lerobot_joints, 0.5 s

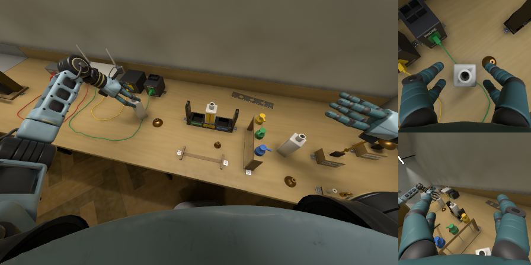R joints -29 30 64 115 -57 76 -127, 366 -434 306, 79 61 -7, 54 -75 -37, 112, tips 19 -66 131, 19 66 131, -19 66 131, -19 -66 131. L joints 55 41 -39 66 -103 80 -136, 624 281 143, 27 -42 -87, -83 -55 0, 71, tips 19 42 131, 19 -45 131, -19 -45 131, -19 45 131. Torso joints 728. Base. Camera 121 -6 594, 53 -4 -85, -7 -100 0
{"right_j1.pos": -28.8, "right_j2.pos": 29.9, "right_j3.pos": 63.7, "right_j4.pos": 115.0, "right_j5.pos": -57.0, "right_j6.pos": 76.1, "right_j7.pos": -127.3, "right_grip.pos": 100, "right_thumb_x.pos": 18.6, "right_thumb_y.pos": -65.8, "right_thumb_z.pos": 131.2, "right_index_x.pos": 18.6, "right_index_y.pos": 65.7, "right_index_z.pos": 131.2, "right_middle_x.pos": -18.6, "right_middle_y.pos": 65.7, "right_middle_z.pos": 131.2, "right_ring_x.pos": -18.6, "right_ring_y.pos": -65.7, "right_ring_z.pos": 131.2, "left_j1.pos": 55.4, "left_j2.pos": 41.4, "left_j3.pos": -39.4, "left_j4.pos": 66.4, "left_j5.pos": -102.6, "left_j6.pos": 80.3, "left_j7.pos": -136.1, "left_grip.pos": 63, "left_thumb_x.pos": 18.6, "left_thumb_y.pos": 42.2, "left_thumb_z.pos": 131.2, "left_index_x.pos": 18.6, "left_index_y.pos": -44.6, "left_index_z.pos": 131.3, "left_middle_x.pos": -18.6, "left_middle_y.pos": -44.9, "left_middle_z.pos": 131.4, "left_ring_x.pos": -18.6, "left_ring_y.pos": 44.6, "left_ring_z.pos": 131.3, "t1.pos": 728.2, "forward.pos": 0.0, "left.pos": 0.0, "turn_left.pos": 0.0}

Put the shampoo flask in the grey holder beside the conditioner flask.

{"right_j1.pos": -28.8, "right_j2.pos": 29.8, "right_j3.pos": 63.7, "right_j4.pos": 115.0, "right_j5.pos": -57.0, "right_j6.pos": 76.1, "right_j7.pos": -127.3, "right_grip.pos": 100, "right_thumb_x.pos": 18.6, "right_thumb_y.pos": -65.8, "right_thumb_z.pos": 131.2, "right_index_x.pos": 18.6, "right_index_y.pos": 65.7, "right_index_z.pos": 131.2, "right_middle_x.pos": -18.6, "right_middle_y.pos": 65.7, "right_middle_z.pos": 131.2, "right_ring_x.pos": -18.6, "right_ring_y.pos": -65.7, "right_ring_z.pos": 131.2, "left_j1.pos": 52.7, "left_j2.pos": 40.2, "left_j3.pos": -40.3, "left_j4.pos": 64.0, "left_j5.pos": -102.9, "left_j6.pos": 76.2, "left_j7.pos": -138.7, "left_grip.pos": 48, "left_thumb_x.pos": 18.6, "left_thumb_y.pos": 32.8, "left_thumb_z.pos": 131.2, "left_index_x.pos": 18.6, "left_index_y.pos": -35.8, "left_index_z.pos": 131.3, "left_middle_x.pos": -18.6, "left_middle_y.pos": -37.7, "left_middle_z.pos": 131.3, "left_ring_x.pos": -18.6, "left_ring_y.pos": 36.3, "left_ring_z.pos": 131.3, "t1.pos": 728.2, "forward.pos": 0.0, "left.pos": 0.0, "turn_left.pos": 0.0}
